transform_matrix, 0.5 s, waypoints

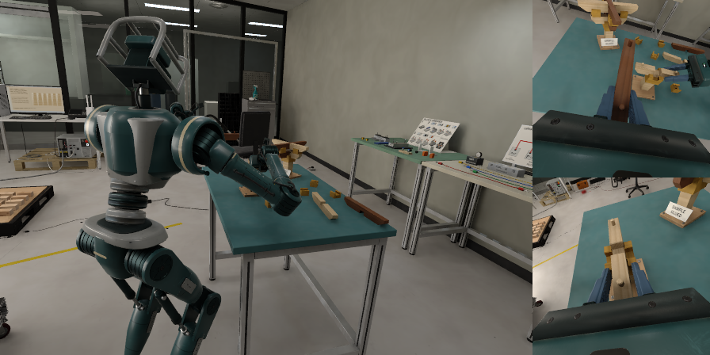R 523 -149 937, 59 60 -55, 72 -70 0, 36. L 522 110 1057, 58 -56 -59, -70 -72 0, 23. Base. Camera -681 -836 1325, 84 45 -30, 48 -88 5
right matrix: 0.379 0.716 0.586 0.523 0.391 -0.698 0.599 -0.149 0.838 0.002 -0.545 0.937; gripper: 0.036
left matrix: 0.426 -0.698 0.575 0.522 -0.415 -0.716 -0.562 0.110 0.804 0.001 -0.594 1.057; gripper: 0.023
base: 0.000 0.000 0.000

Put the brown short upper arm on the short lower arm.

right matrix: 0.380 0.716 0.586 0.519 0.392 -0.698 0.599 -0.152 0.838 0.003 -0.546 0.954; gripper: 0.038
left matrix: 0.425 -0.698 0.576 0.521 -0.414 -0.716 -0.562 0.095 0.805 0.001 -0.593 1.057; gripper: 0.000
